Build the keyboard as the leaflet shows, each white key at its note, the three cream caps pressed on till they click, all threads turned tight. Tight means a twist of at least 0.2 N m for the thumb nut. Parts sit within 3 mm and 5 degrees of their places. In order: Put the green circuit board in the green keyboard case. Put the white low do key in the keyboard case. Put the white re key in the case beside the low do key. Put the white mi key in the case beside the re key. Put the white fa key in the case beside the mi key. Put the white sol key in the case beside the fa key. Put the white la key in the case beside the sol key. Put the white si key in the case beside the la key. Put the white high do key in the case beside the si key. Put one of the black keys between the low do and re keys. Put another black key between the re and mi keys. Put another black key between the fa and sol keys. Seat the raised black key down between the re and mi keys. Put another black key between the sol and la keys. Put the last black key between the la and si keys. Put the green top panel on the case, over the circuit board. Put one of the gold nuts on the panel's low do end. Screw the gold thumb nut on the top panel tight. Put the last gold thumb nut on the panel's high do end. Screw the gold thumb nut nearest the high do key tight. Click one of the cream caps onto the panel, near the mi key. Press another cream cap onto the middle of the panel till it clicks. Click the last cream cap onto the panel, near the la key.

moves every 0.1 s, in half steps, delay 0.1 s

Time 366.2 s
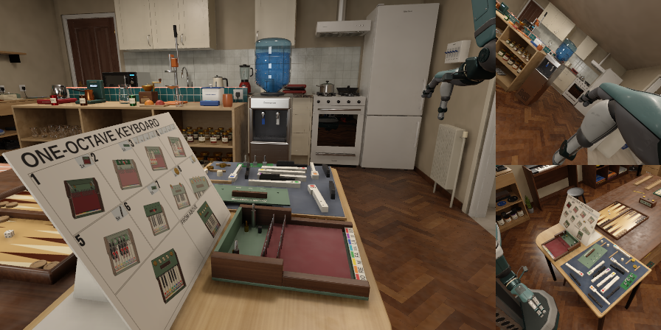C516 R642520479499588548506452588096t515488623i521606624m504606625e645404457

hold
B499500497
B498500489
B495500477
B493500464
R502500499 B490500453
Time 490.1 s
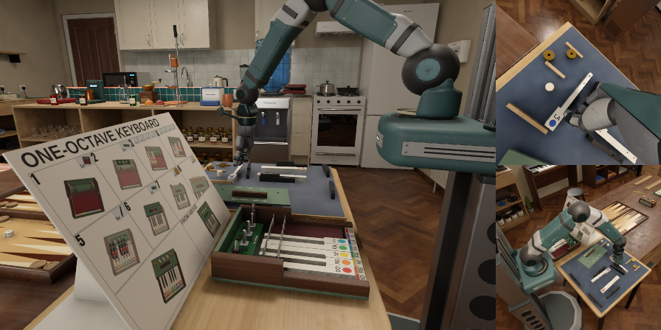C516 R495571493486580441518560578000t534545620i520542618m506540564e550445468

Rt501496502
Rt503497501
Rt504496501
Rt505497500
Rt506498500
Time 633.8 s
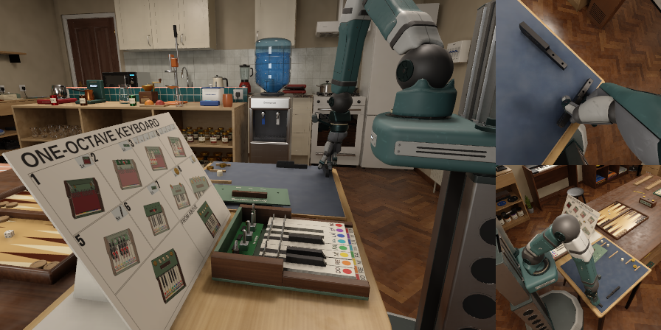C516 R575578502488580441516560578000t555560607i520545620m506540564e587434486

hold
hold
Rt496500501
Rt496499502
Rt496499502
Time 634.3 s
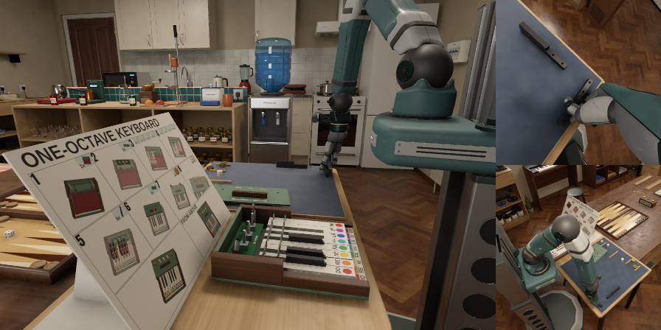C516 R575578502488580441516560578000t549562609i520545620m506540564e587434486

Rt496499502
Rt496497502
Rt496497502i500499499
Rt496497502
Rt496498502
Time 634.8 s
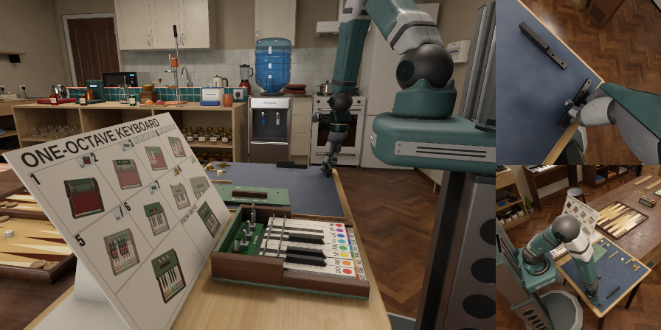C516 R575578502488580441516560578000t546560611i520545619m506540564e587434486

hold
hold
R500498500
R500494500
R500482500
R500472500
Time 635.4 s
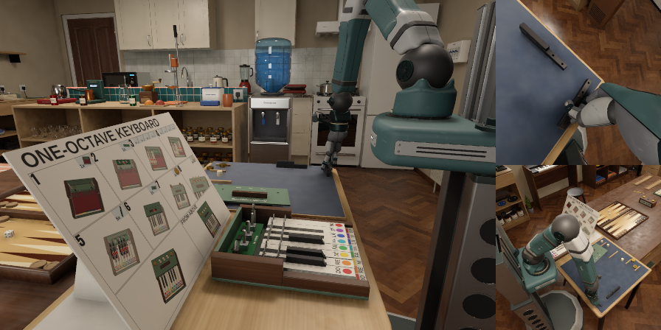C516 R575577502488580441516560578000t545559611i520545619m506540564e587433486

R499460496
R497454488500496500500
R487458468500488500500
R475468449500480500500
R458482433500472500500
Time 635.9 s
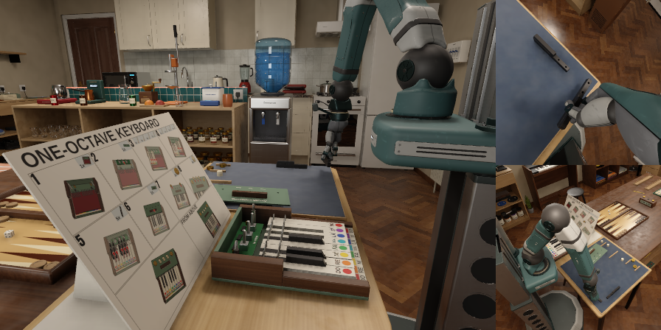C516 R573567497491580441512560579000t545559611i520545619m506540564e589426477

R446490428500466500500
R432494430500462500500
R422494433500460500500
R416494424499460498500
R414494412499462498500
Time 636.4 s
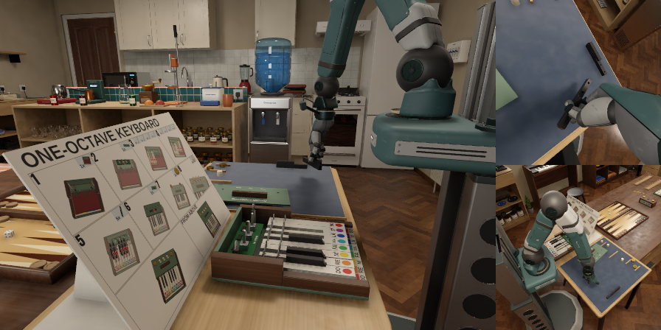C516 R558565479510580441486560579000t545559611i520545619m506540564e580422465

R417494399500462500500
R424496387500462500500
R432496374500462500500
R445494366500462500500
R461494364501462502500
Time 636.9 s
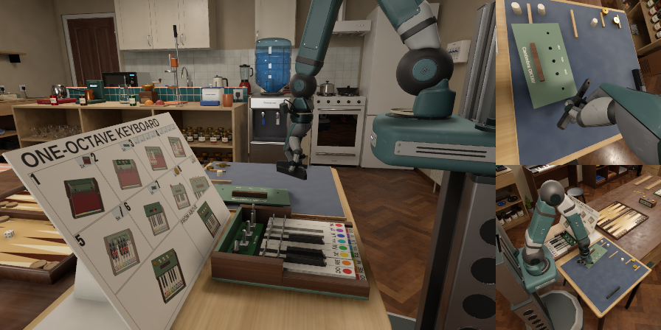C516 R539563451531580448460560569000t545559611i520545619m506540564e567422449

R475494364501462502500
R489494368500462500500
R499494373500462500500
R508496385501462502500
R513496394501462502500
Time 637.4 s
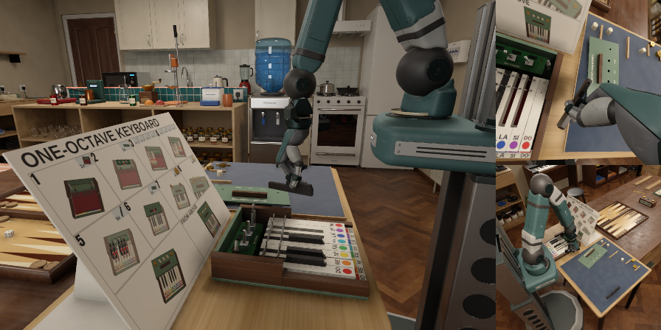C516 R536562417547580462439560551000t545559611i520545619m506540564e564421430

R507494402500462500500
R494494406500464500500
R482500416500466500500
R478508429500472500500
R480518454500482500500
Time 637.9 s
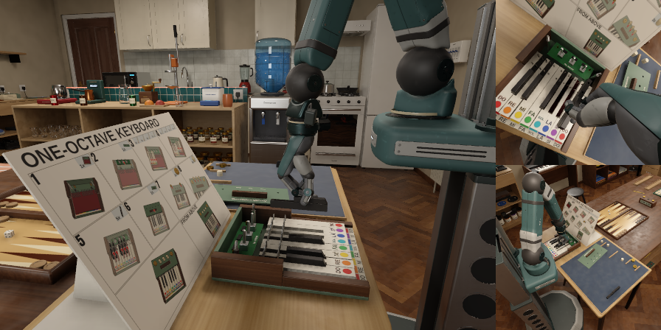C516 R536561394557580479426560528000t545559611i520545619m506540564e565422416

R488524474498490501500
R495520491
R498512499
R498506501
hold
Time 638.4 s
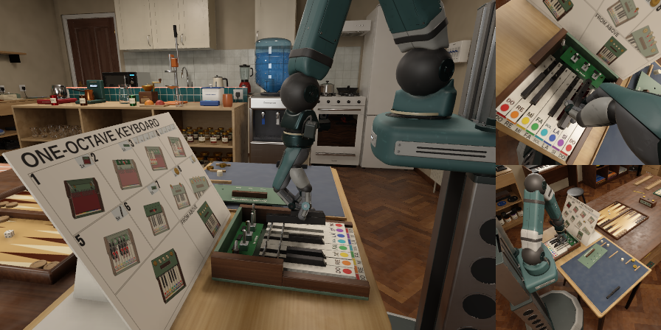C516 R534566389558580483424560523000t545559611i520545619m506540564e560426411

hold
hold
R502500501500500500500
hold
R500500500
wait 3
R498504501500502500500
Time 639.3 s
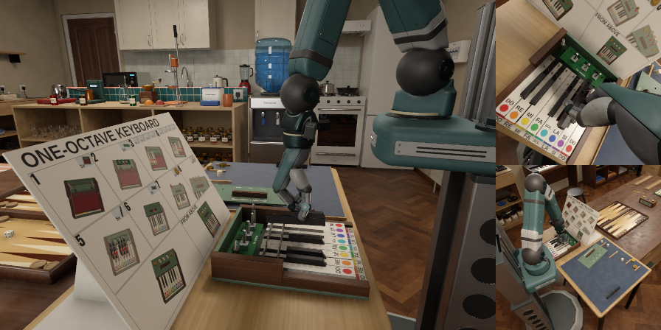C516 R534566389558580482424560523000t545559611i520545619m506540564e560426411

R496508501499504498500
R498512501501504498500
R500514500
R500516500
R498516499
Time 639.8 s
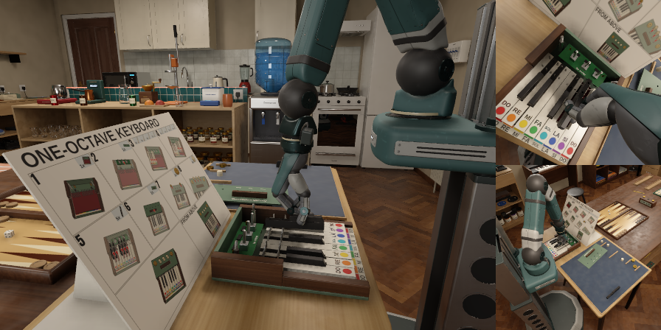C516 R533569389558579482425561525000t545559611i520545619m506540564e557428410

R498514499
R500514500
R500512500
R500510500
hold
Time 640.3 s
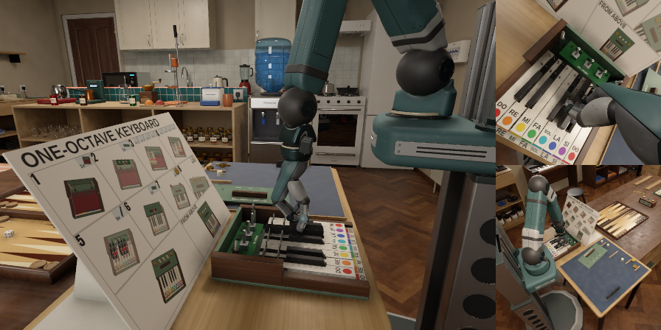C516 R533572389558579482425561525000t545559611i520544619m506540564e554431408

hold
hold
Rt503493503
hold
Rt503493503
Rt501493504
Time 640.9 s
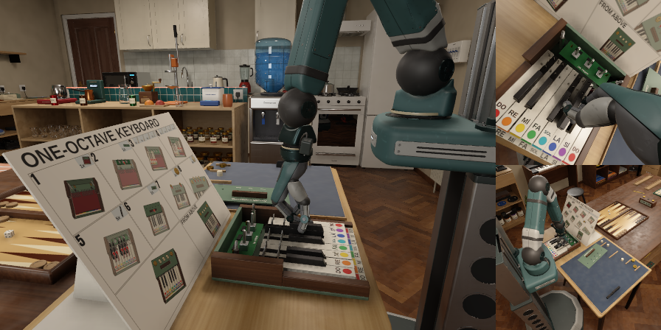C516 R533573389558579481425561525000t548554613i520544618m506540564e554431408

Rt502493503
Rt503493502
Rt504493502
Rt504493501
Rt505492501
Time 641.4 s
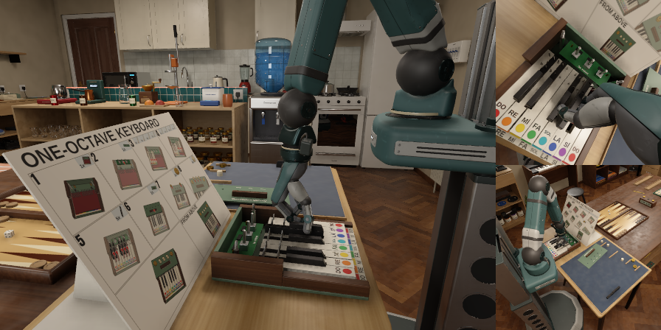C516 R533573389558579482425561525000t551544617i520544619m506540564e554431408

Rt505493500
Ri500499500
Rt500501500
Rt506502498
R501498502t505503499
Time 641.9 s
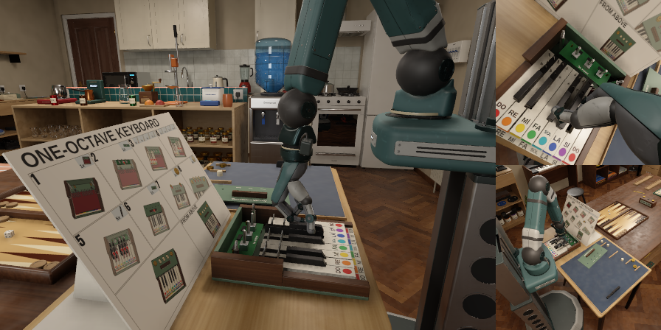C516 R533573389558579482425561525000t557537618i520544619m506540564e554431408

R501494504t504502499
R501482504t503501499
R501474504t503500498
R501472502
R501480502t502500499
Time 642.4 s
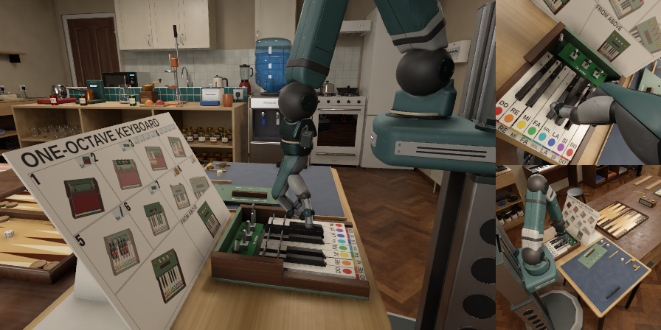C516 R533569390558579481425561525000t564539615i520543619m506540564e556429410

R500488500t502501499
Rt502501499
Rt502501499
Rt502500499
Rt502500499
Rt502500499
Rt502500499
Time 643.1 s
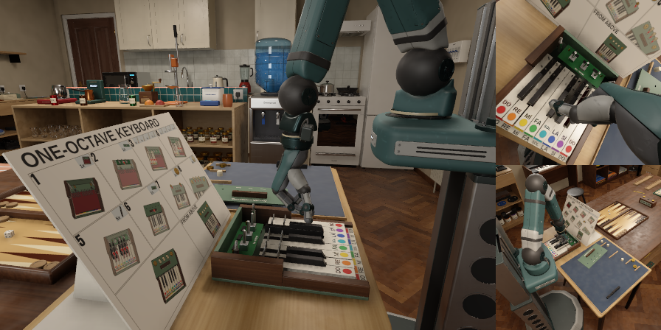C516 R533567390558579482425561525000t569540613i520543619m506540564e559427411

Rt502500499
Rt502500499
Rt502500499
Rt502500499
R493502498t502501499
R486504494499500502500t502501499
R478510490t502501499
R476512488t501500499
